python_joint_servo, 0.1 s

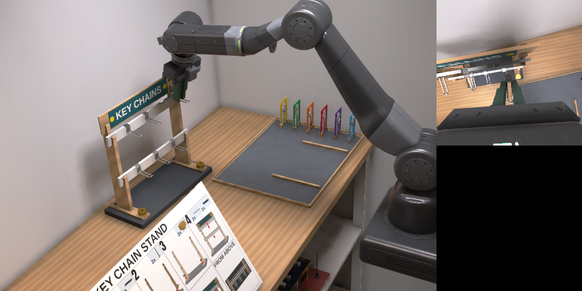R joints -7 48 45 -4 73 17, 766 4 295, 25 -3 -97, -16 -99 -1, 13. Torso joints 489. Base. Camera -242 1352 1107, 47 -72 -51, -86 -51 -8
arm.servo_j([-0.117, 0.838, 0.779, -0.065, 1.273, 0.289])
arm.gripper.move(0.013)
torso.move(0.489)
base.move(0.000, 0.000, 0.000)

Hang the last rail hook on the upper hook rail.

arm.servo_j([-0.133, 0.904, 0.647, -0.053, 1.325, 0.232])
arm.gripper.move(0.000)
